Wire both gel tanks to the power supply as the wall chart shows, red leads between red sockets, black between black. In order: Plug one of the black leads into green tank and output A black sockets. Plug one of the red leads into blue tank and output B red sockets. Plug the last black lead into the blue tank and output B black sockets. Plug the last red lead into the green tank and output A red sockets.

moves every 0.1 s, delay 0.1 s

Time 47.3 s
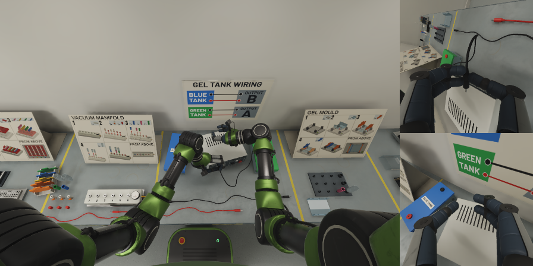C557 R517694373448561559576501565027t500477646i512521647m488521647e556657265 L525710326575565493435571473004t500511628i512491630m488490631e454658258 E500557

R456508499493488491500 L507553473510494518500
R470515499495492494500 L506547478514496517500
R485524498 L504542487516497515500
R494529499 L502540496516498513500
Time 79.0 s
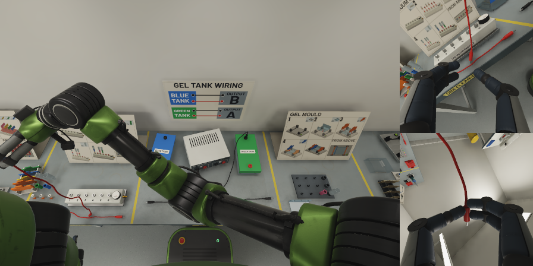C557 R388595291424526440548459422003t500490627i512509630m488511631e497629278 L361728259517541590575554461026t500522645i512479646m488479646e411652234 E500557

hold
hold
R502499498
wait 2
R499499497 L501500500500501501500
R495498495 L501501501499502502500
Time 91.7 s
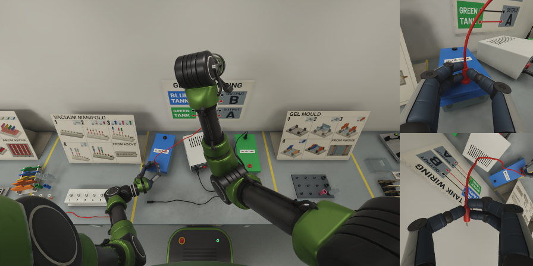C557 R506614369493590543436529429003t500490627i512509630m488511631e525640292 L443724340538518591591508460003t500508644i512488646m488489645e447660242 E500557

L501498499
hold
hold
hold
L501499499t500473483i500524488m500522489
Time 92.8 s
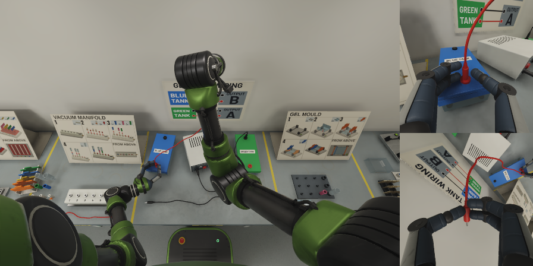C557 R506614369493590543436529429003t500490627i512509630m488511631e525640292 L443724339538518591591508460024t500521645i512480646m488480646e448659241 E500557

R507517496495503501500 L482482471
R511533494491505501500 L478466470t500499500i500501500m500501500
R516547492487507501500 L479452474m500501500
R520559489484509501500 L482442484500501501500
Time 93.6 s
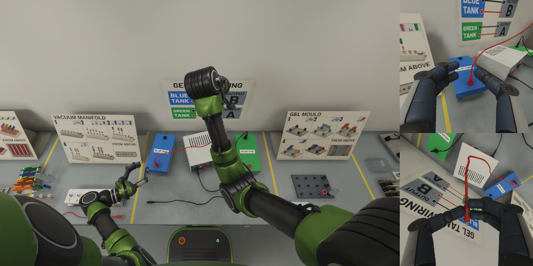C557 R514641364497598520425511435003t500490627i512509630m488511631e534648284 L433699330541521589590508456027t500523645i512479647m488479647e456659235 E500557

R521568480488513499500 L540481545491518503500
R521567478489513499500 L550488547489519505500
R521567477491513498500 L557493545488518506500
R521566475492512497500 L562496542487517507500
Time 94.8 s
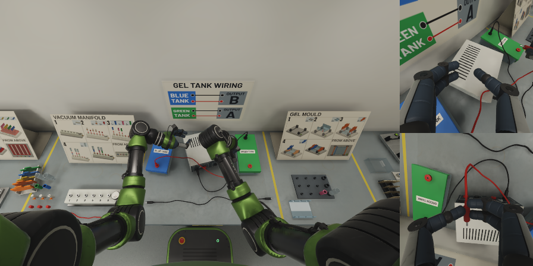C557 R534707339511599496407509464003t500490627i512509630m488511631e550658256 L489694366561565546560500420027t500523645i512479647m488479647e446655270 E500557

R517563469503502493500 L569498529490497513500
R513562476504501494500 L567496529492494512500
R509559487504500495500 L563497528493492511500
R502550503 L553502524494492508500
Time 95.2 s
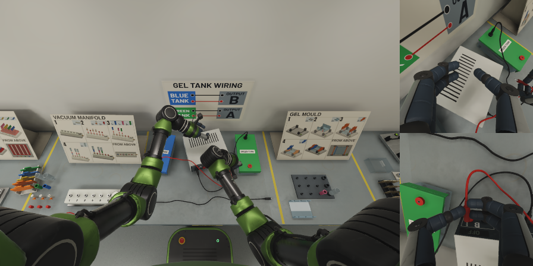C557 R539728331519598499407517466003t500490627i512509630m488511631e552659250 L511694376549578539563499422027t500523645i512479647m488479647e456649285 E500557

R497539516 L540510518496493506500
R494524522 L523520511498495503500
R494512520 L510528505
R495504513 L502533501
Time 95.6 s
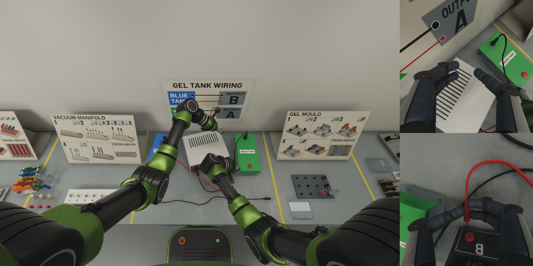C557 R539741335520598500408519466003t500490627i512509630m488511631e548658258 L524698382541583539569500427027t500523645i512479647m488479647e462644292 E500557

L500535498
L500535498
L500534498
L500532499
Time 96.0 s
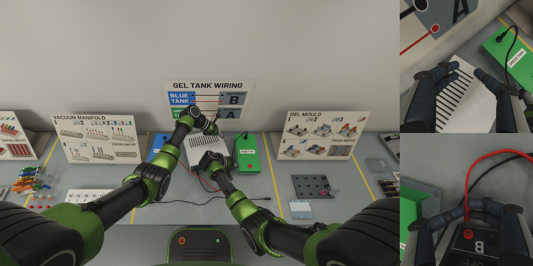C557 R538741337520598501408519467003t500490627i512509630m488511631e548658260 L524710383541583539569500427027t500523645i512479647m488479647e463642294 E500557

L499529498
L499523499
L499518498
L500511498
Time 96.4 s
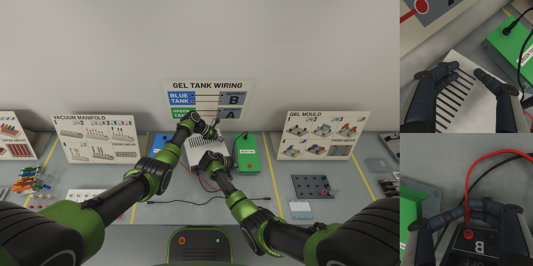C557 R538741337520598501408519466003t500490627i512509630m488511631e547658260 L524719383541582539569500428026t500523645i512479647m488480646e464640298 E500557

L500512496
Lm500497502
Lm500497503
Lm500496504
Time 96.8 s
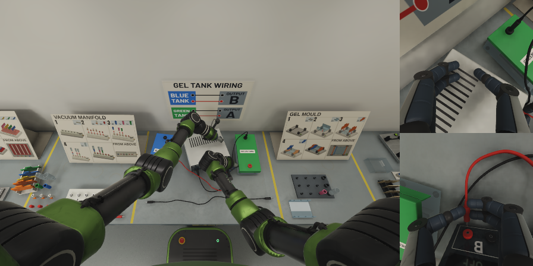C557 R538741338520598501408519467003t500490627i512509630m488511631e548658261 L524719385541582541569502428025t500523645i512479647m488481644e465639300 E500557

R500500501 Lm500495505
Lm500494505
Lm500493506
Lm500492506
Lm500491506
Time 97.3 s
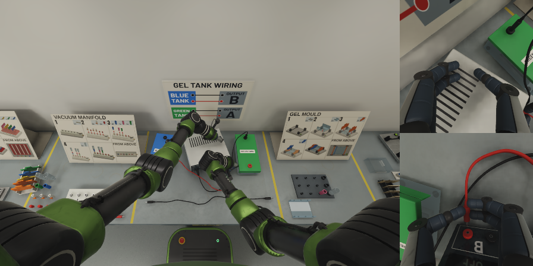C557 R538741339520598501408519467003t500490627i512509630m488511631e548658261 L524719385540582541569502428025t500523645i512479647m488482644e465639300 E500557

Lm500490506
hold
R500500502 Lm500489506
Lm500488506
Lm500487506
hold
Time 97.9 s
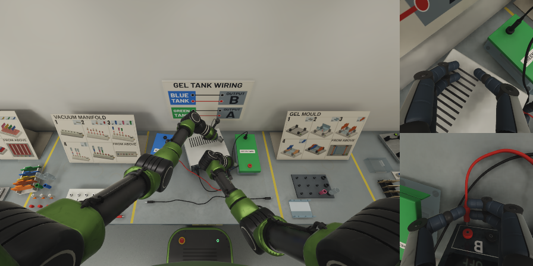C557 R538741339520598501408519467003t500490627i512509630m488511631e547658262 L524719385540582541569502428025t500523645i512479647m488482646e465639300 E500557

Lm500486506
Lm500485506
hold
R500501503 Lm500484506
R499500506
R498500509499499499500 Lm500483506
R497500510
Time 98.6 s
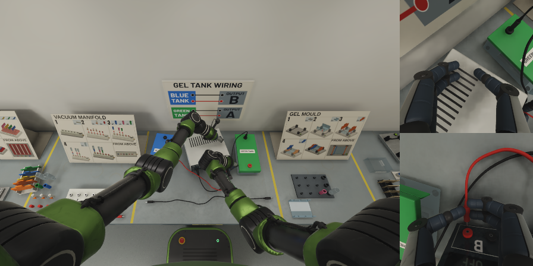C557 R538741340520598501408519466003t500490627i512509630m488511631e547657264 L524719385540582541569502428026t500523645i512479647m488481646e465639300 E500557

R497500510 Lm500482506
R498501509500500500500
R498500508 Lm500481505
R499501506
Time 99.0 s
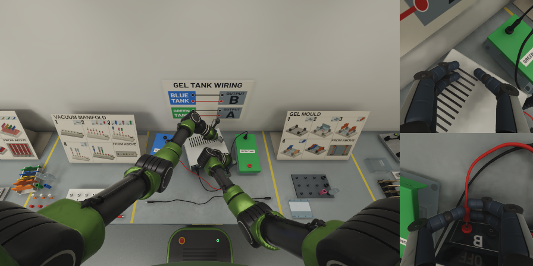C557 R537741343521598501408520466003t500490627i512509630m488511631e545656267 L524719385540582541569502428026t500523645i512479647m488481646e465639300 E500557

Lm500480505
hold
R500500503 Lm500480505
hold
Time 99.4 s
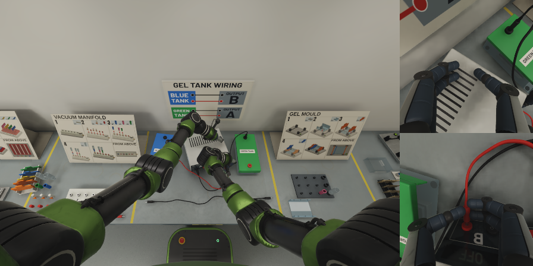C557 R536741344521598501408520466003t500490627i512510630m488511631e545656268 L524719385540582541569502428026t500523645i512479647m488480646e464639300 E500557

Lm500480505
hold
Rt500511493i500491495m500489494 Lm500479505
R499500505t500517487i500485491m500484490 L500512496
R498500507t500519485i500483489m500482488 L500512494
R498500511i500483490
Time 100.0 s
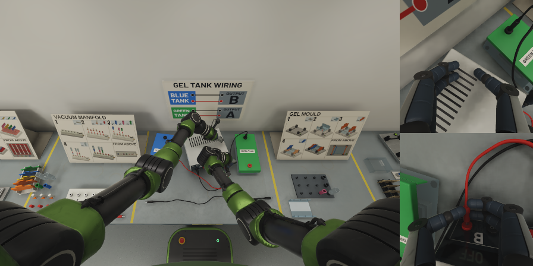C557 R536741344521598501408520466002t500491626i512509630m488511631e544656269 L525719385540582541569502428027t500523645i512479647m488479646e464640300 E500557

R497500512t500517488 Lm500480505
R497499512t500517487i500483489
R496498513
Lm500483504
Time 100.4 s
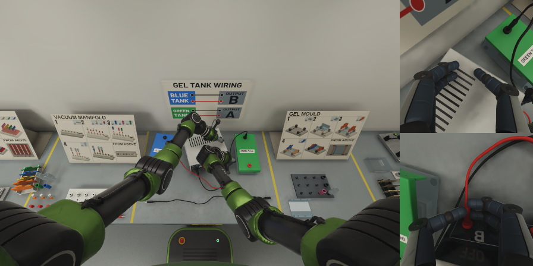C557 R536741346521598500408520466001t500492626i512509630m488511631e543655271 L525719384540582541569503428028t500523645i512479647m488475647e464640300 E500557

R496498512 Lm500485504
hold
Lm500486504
Lm500486504
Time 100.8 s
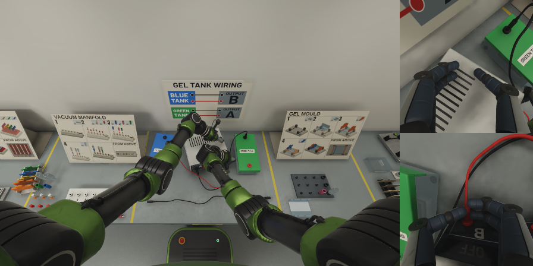C557 R536741347521598500408520466001t500492626i512509630m488511631e543655272 L525719384540582541569503428028t500523645i512479647m488476647e464640300 E500557

Lm500487504
hold
Lm500488504
hold
Lm500488503
R498499508 Lm500489503
R499499506 L498512499
R500500503
R500500501 L498510500m500490504
R501500500 Lm500489504
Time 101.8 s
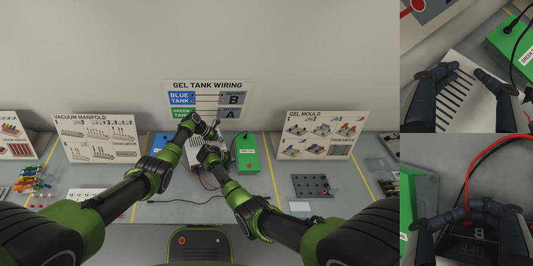C557 R536741347521598500408520466001t500492626i512509630m488511631e543655270 L525719384540582541569502428027t500523645i512479647m488478646e464640300 E500557

hold
hold
hold
hold
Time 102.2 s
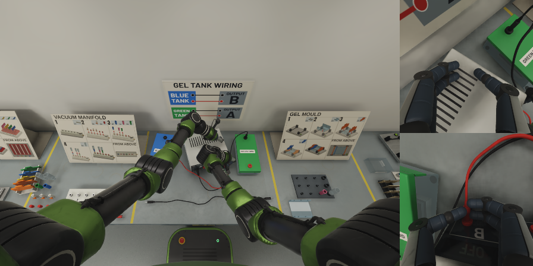C557 R536741346521598500408520466001t500492626i512509630m488511631e544655269 L525719384540582540569502428026t500523645i512479647m488480646e464640299 E500557

R500501502t500512491i500488492m500487491 Lm500486504
Rt500500499i500499497m500498496 Lm500485504
Rt500490503i500508500m500507499
Rt500487504i500510501m500508500
Rt500487505i500510502m500508501 Lm500485505
Rt500494502i500505501m500504501
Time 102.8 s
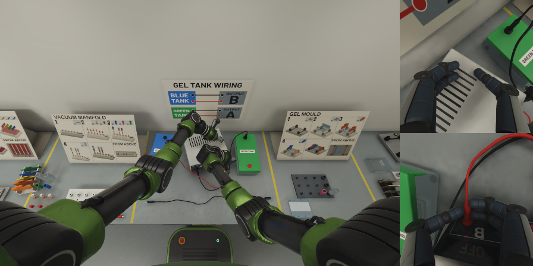C557 R536741346521598501408520466017t500482629i512517630m488517630e543655270 L524719384540582540569502428027t500523645i512479647m488479646e464640299 E500557

R500499500t500499500i500501500m500501500
R499494499
R498487497 L499509497m500484505
R497473493 L499504497
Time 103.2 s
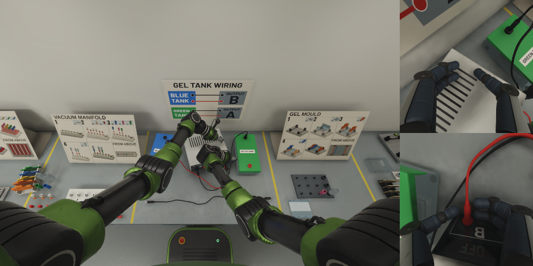C557 R536740346521598501408520466023t500479629i512519631m488519631e544656269 L525719384540582540569502428026t500523645i512479647m488480646e464640299 E500557

R496460488 L499498497
R497447484 L499485498
R498441480 L499470499m500485504
R502445479500503501500 L500453500m500494501
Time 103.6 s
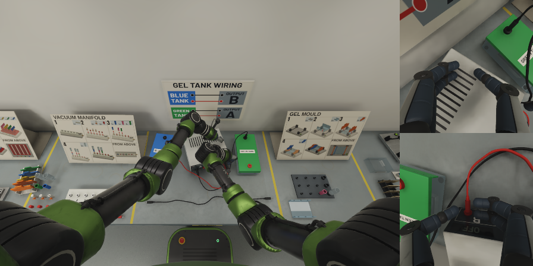C557 R534727342521598501408520466023t500479629i512519631m488519630e547658260 L524717383540583539569501428032t500523645i512479647m488468650e463641296 E500557

R506456479500507502500 L499444497m500509497
R513475480500513504500 L496445491501498499500m500513496
R518492482500518505500 L492454482503496499500m500511496
R523504484500521507500 L486471469505493498500m500506498
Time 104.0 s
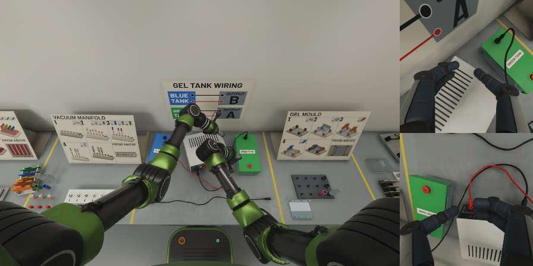C557 R537714335518598499405517474023t500479629i512519631m488519630e551659254 L524700382541582540570500428029t500523645i512479647m488475648e461646289 E500557

R525510485501523507500 L481486457507491498500
R526512485502524507500 L477499446507489497500
R526513483502524507500 L475505440506487497500
R526514482502524507500 L474510438504486497500
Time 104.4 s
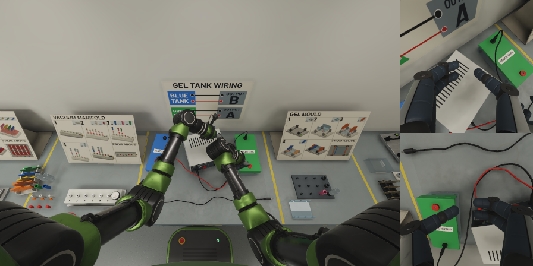C557 R545717330509600497400509499023t500479629i512519631m488519630e553659250 L518695369538578549577504436027t500523645i512479647m488478647e454656267 E500557

R526514483503524506500 L475514438502486498500
R526514483503524506500 L475520441499486499500
R526514484504524505500 L476526445497486500500
R526514484504524505500 L476532449495486501500
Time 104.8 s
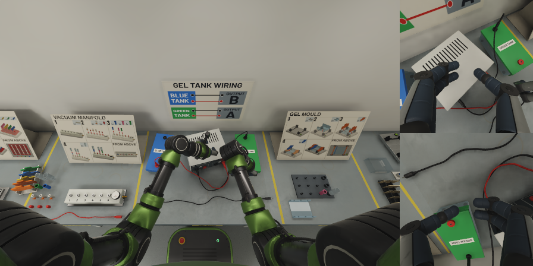C557 R554722325500600499404500530023t500479629i512519631m488519630e555659247 L508701348530577556587503451027t500523645i512479647m488478647e446660244 E500557

R526513483504524504500 L476537452494487502500
R525513483504524504500 L475542455494487504500
R525512483504524503500 L474544458494488504500
R524512483503524503500 L472546460494489506500
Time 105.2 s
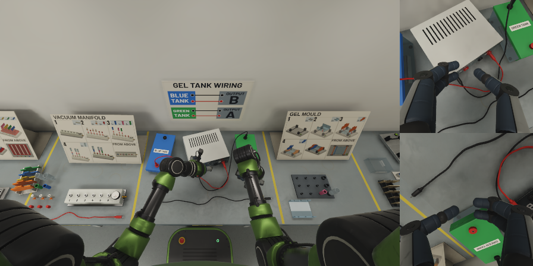C557 R561726321496600504414494551023t500479629i512519631m488519630e556659242 L501712334520581555593502462027t500523645i512479647m488478647e440658230 E500557

R524512484503524503500 L470545462495490506500
R523512484503524502500 L467543463496491507500
R522511484503524502500 L463539462498491508500
R521510484502524502500 L459532462500492509500
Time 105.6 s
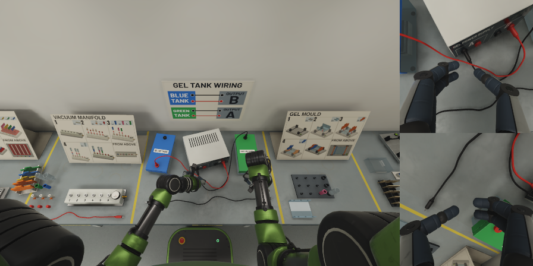C557 R569730316494599509432490572023t500479629i512519631m488519630e555659238 L491727322509585552596507473027t500523645i512479647m488478647e435656220 E500557

R521510484502525501500 L455526461503492510500
R521509484501525501500 L452514461505493510500
R520509484501525501500 L451503461508494510500
R520508485500524501500 L452489463510496511500
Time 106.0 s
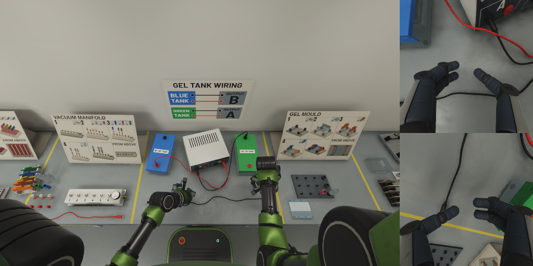C557 R576733311495599512455487588023t500479629i512519631m488519630e554659237 L476735310495584554597518482027t500523645i512479647m488478647e430651207 E500557

R520508485500524501500 L454478466512497511500
R519507486499524500500 L458468470512498510500
R518507486498523500500 L463463475512498509500
R514505489498518500500 L471466481510498507500
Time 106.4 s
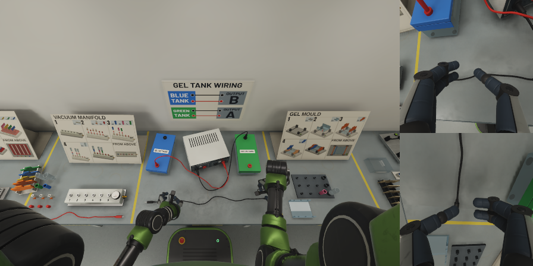C557 R583736307498599513480487597023t500479629i512519631m488519630e554659237 L462728300484575564594530488027t500522645i512479647m488478647e426641192 E500557

R511504492499513500500 L480474487508499506500
R506502496499508500500 L488485493
hold
hold
